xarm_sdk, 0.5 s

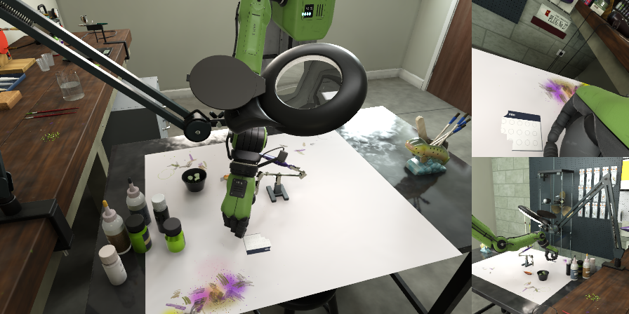R 666 -348 23, -2 1 -100, 88 -47 -2, 0, tips 17 38 106, 19 54 108, 7 45 65, -10 42 58. Camera 1137 -438 582, -80 13 -58, 18 98 -3
arm.set_servo_cartesian([666.1, -347.7, 22.7, -178.7, 0.3, 62.1])
arm.set_gripper_position(0)
arm.move_thumb(17.5, 37.8, 106.3)
arm.move_index(18.7, 54.2, 108.0)
arm.move_middle(6.6, 44.6, 64.8)
arm.move_ring(-10.0, 42.0, 57.8)

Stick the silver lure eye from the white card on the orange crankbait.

arm.set_servo_cartesian([563.8, -364.8, 45.6, -177.9, 1.1, 50.6])
arm.move_thumb(17.5, 42.0, 104.1)
arm.move_index(19.8, 50.2, 105.0)
arm.move_middle(6.6, 44.7, 64.8)
arm.move_ring(-9.9, 41.3, 58.5)
